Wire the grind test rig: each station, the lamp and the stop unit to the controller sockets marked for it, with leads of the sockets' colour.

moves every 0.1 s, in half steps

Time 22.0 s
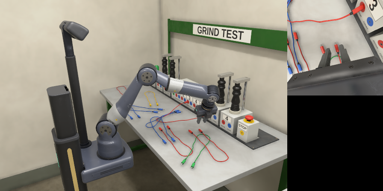C522 R573667559489590542597500525028e499587541

R498526498
R498540496498500500500
R498546496
R498546500
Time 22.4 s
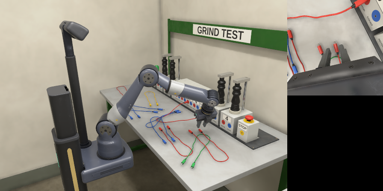C522 R573673559489591541597500525028e501589541

R498540500
R498530500
R498516500
R498506500
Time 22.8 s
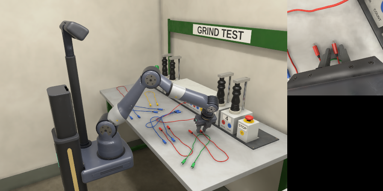C522 R573681559489591541597500525028e504591541

hold
hold
R498500500500502500472
hold
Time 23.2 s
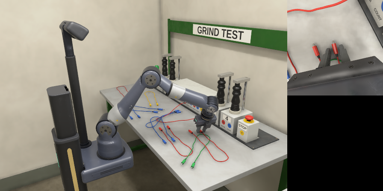C522 R573682559490591541597500524023e504591541

R498500498500500500500
hold
R498500500
hold
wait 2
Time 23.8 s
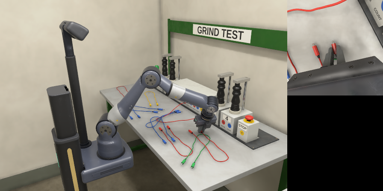C522 R573682559490591541597500524011e504591541

R498480500500510500500
R500460500500524500500
R502446498500550500500
R506446499500570500500
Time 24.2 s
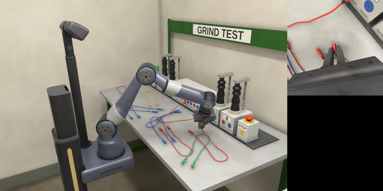C522 R573673559501591542600500498011e498586540

R517448496500582500500
R531456493500586500500
R543472490498586500500
R549490489498586500500
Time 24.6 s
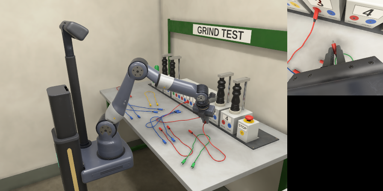C522 R579666557523591535584500446011e489580542

R557502491500586500500
R557510495500576500500
R550518503500548500500
R539522508500520498500
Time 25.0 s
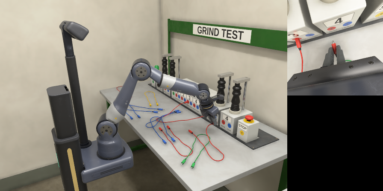C522 R592669557538591519544500410011e492581545

R522516506
R506504501500500500500
hold
hold
hold
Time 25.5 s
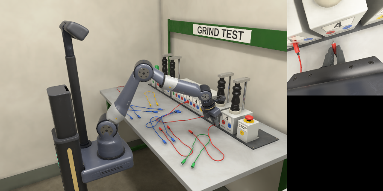C522 R594670557538591518544500410011e494583546

hold
R496498500
hold
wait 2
R513498507500502500500
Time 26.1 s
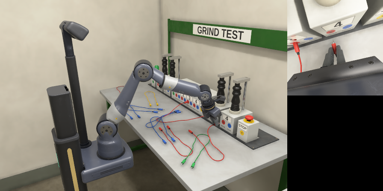C522 R594670557538591518544500410011e494583546

R527498513
R527500513
R521500508500500498500
R517498508
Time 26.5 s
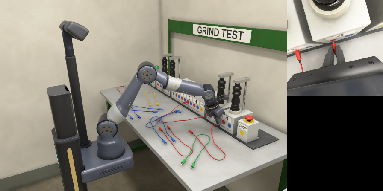C522 R600670560539591518543500410011e498586547

R517498510
R519498510
R521498512
R519498510
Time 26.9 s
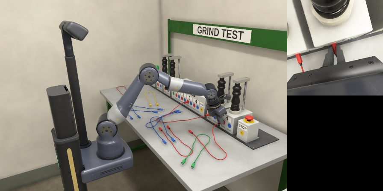C522 R602670561537591517543500410011e501588547

hold
R506498505
R500498500
R498498500
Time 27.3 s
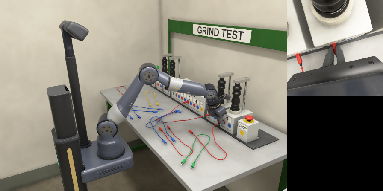C522 R602670561538591518543500410011e500588547

hold
hold
R500496502500500500517
hold
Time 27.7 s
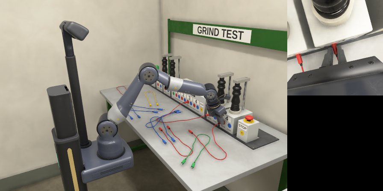C522 R602670561538591518543500410020e500588547

R498498500
hold
R492490495
R483472492
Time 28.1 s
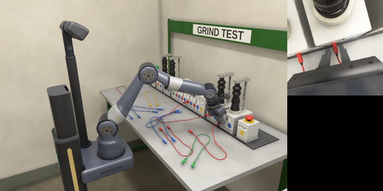C522 R601669561538591518543500410028e500587547

R465460491502486500500
R445456489502460500500
R433468487500438500500
R426486493500426500500
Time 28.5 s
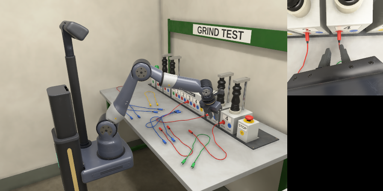C522 R591661559533591527565500424028e492582544

R424502497502420500500
R426510499502418500500
R426512499500418500500
R424514499500418500500
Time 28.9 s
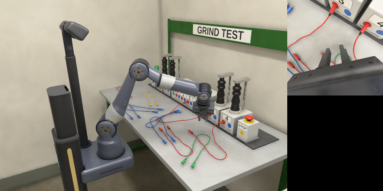C522 R575663558511590541597500474028e490580541

R426516497502420500500
R430518497502422500500
R442522498500436500500
R460524500500458500500
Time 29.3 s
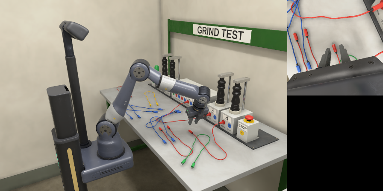C522 R560668558487590541595500532028e491581541

R478520500500478502500
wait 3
R500500500
hold
hold
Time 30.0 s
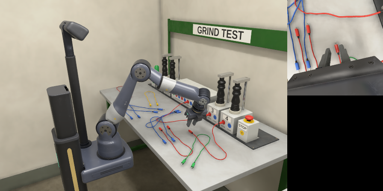C522 R558670558483590540593501538028e492582541

R500500500
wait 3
R500524498498500498500
R500548496498502496500
R498550496
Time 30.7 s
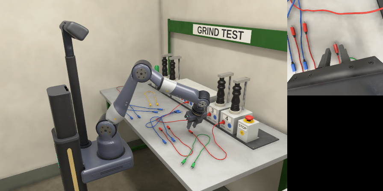C522 R558675558485591539593500537028e493583541

R498538498
R500522500
R498512500
hold
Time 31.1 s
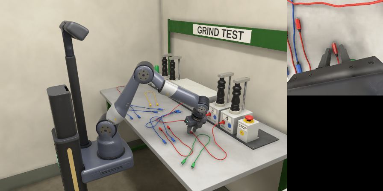C522 R558681558485591539593499537028e495584541

hold
hold
R500498500500500500472
hold
hold
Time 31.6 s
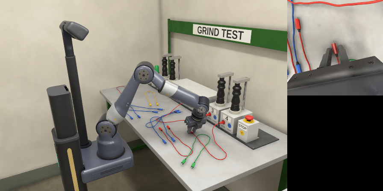C522 R558681558485591539593499537024e496584541

hold
hold
hold
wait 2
R498478500500504500500
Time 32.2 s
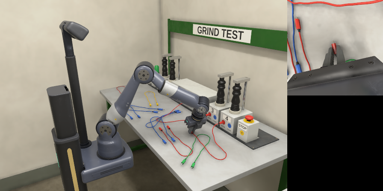C522 R558681558485591539593499537011e496584541

R498456502500514500500
R498432518500534500500
R498422540500552502500
R497436572500564500500
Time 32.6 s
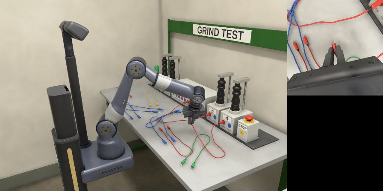C522 R558667564497591542600500508011e486578542

R494464598502568500500
R495482608502568500500
R495488608500568500500
R495492608500568500500
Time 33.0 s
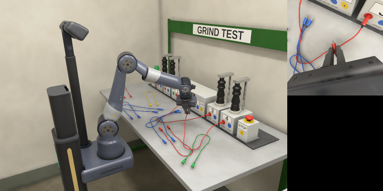C522 R558663587518591538591499458011e474573550

R496492606502568500500
R498492604502566500500
R500496600502564498500
R513512590502560498500
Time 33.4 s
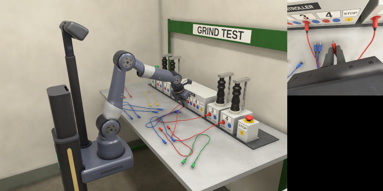C522 R558662610535590526561499421011e470572558

R524530579502552500500
R529536553502534500500
R524534526
R513520507
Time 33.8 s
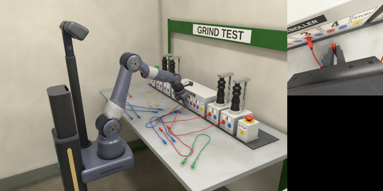C522 R563670620539590519544500410011e477577568

hold
hold
hold
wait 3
R500496496
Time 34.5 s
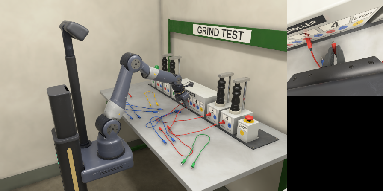C522 R564670620539590520544500410011e478578568

hold
hold
hold
R515498508498502500500
R529498515
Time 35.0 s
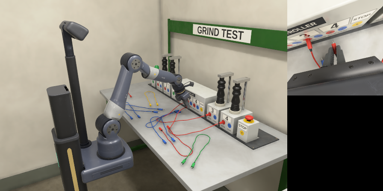C522 R565669620540590519543500410011e479578569

R529500513
R521498508
R517498508
R517498508
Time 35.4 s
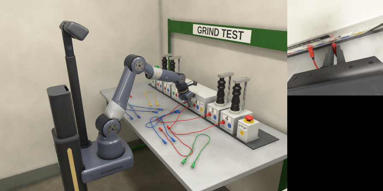C522 R570670623539590518543499410011e483581571

R519498508
R523498510
R517498508
hold
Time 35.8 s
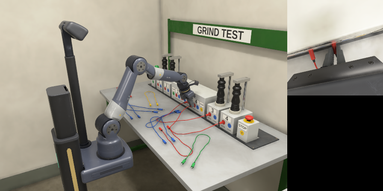C522 R572670624538591517543499410011e485583572

R508498503
R502498500
R500498498
hold
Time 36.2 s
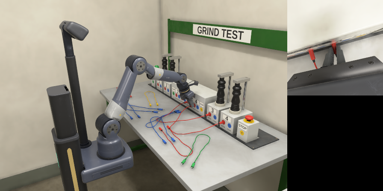C522 R572670624539590518543500410011e484582572

hold
R502498498500500498517
hold
hold
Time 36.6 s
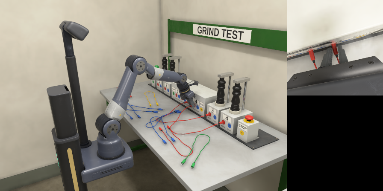C522 R572670624540590518543499410020e484582572

R498498500
R492490497
R485474492
R465462491502506500500
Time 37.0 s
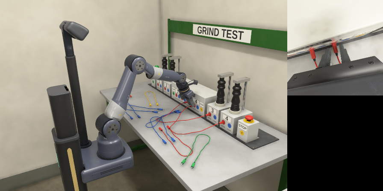C522 R571667623540590518543499410028e482581571

R440456492502514500500
R424470499500522500500
R417500508498528502500
R429520511500524502500
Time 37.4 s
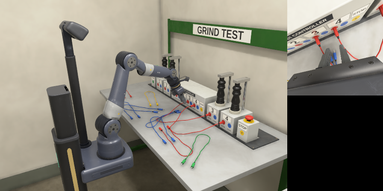C522 R558662623542590514532500405028e471575568

R453526507500516500500
R476518504
R490510501
hold
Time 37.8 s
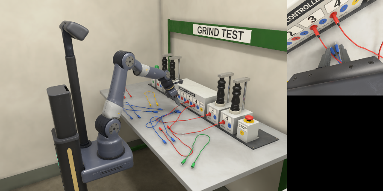C522 R549666625543590509522500402028e469574569

hold
hold
R485508492500502502485
R471518489
R465524489
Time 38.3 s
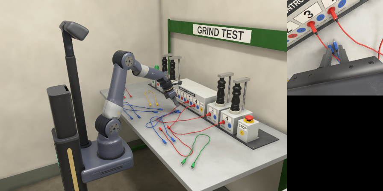C522 R547668624542590509521500402023e468574569

R467528489500500502500
R477532492
R490534495
R498532498
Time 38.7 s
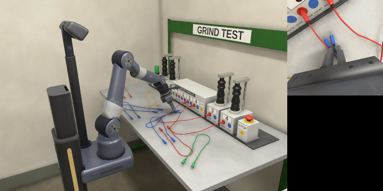C522 R541675623541591509521500402013e467574569

R498528498
R500520498
R500512498502500500507
R498506502
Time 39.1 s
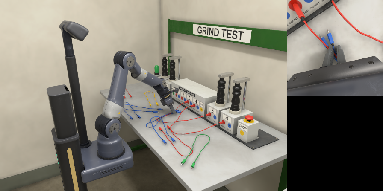C522 R541680623541591509521500402013e469575571

R495502506
R495500510
R497500508
R506500503
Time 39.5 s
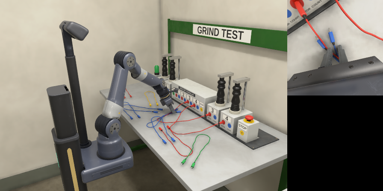C522 R541681624541591509521501402020e469575572

R512500497
R520500496
R526500497
R530500501
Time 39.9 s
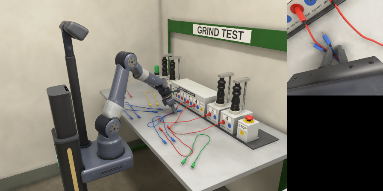C522 R545681624541591509521501402020e472576573

R526500505
R516500504
hold
R502500498
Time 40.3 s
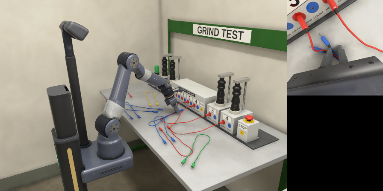C522 R548681625541591509521501402020e474578574

R500500498500500500480
hold
hold
hold
